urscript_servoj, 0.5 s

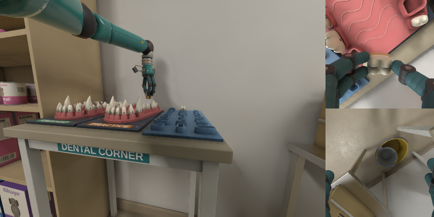R joints 142 58 -79 102 121 -98 -13, 433 -72 196, 0 0 -100, 0 100 0, 126, tips 0 -75 146, 12 74 147, -12 74 147. L joints 130 93 -106 64 -70 90 74, 527 561 87, 1 0 -100, 19 98 0, 30, tips 0 25 146, 12 -22 147, -12 -23 147. Torso joints 378. Base. Head 46 8. Camera 159 66 88, 69 71 -14, 72 -70 0
servoj([2.4832, 1.0168, -1.3714, 1.7736, 2.1103, -1.7051, -0.2298]) # right
rq_move(0) # right
set_thumb([0.000, -0.075, 0.146]) # right
set_index([0.012, 0.074, 0.147]) # right
set_middle([-0.012, 0.074, 0.147]) # right
servoj([2.2776, 1.6311, -1.8580, 1.1143, -1.2272, 1.5773, 1.2859]) # left
rq_move(194) # left
set_thumb([0.000, 0.025, 0.146]) # left
set_index([0.012, -0.022, 0.147]) # left
set_middle([-0.012, -0.023, 0.147]) # left
set_torso([0.378])
set_base([0.000, 0.000, 0.0000])
set_head([0.7996, 0.1447])

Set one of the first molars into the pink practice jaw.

servoj([2.2420, 1.8443, -1.8690, 1.1946, -1.2716, 1.5572, 1.7320]) # left
rq_move(224) # left
set_thumb([0.000, 0.021, 0.145]) # left
set_index([0.012, -0.019, 0.146]) # left
set_middle([-0.012, -0.021, 0.146]) # left
